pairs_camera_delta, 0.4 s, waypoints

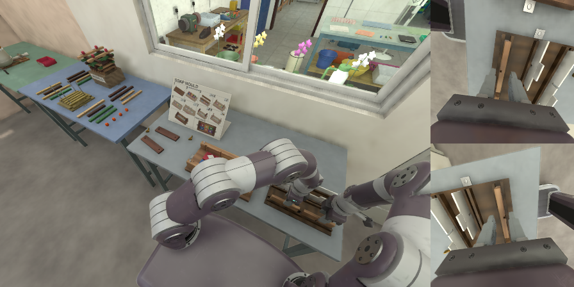R 467 314 713, 0 62 78, -47 69 -55, 30. L 334 257 755, 0 62 79, 48 -69 54, 30. Base. Camera 836, 0 -62 -78

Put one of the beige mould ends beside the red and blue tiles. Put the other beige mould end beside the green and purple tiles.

R: position x=-4 y=+19 z=+28 | L: position x=-1 y=+23 z=+29 rotation rx=-0.4 ry=-0.1 rz=+0.1 | base forward=+0 left=+0 turn_left=+0.0
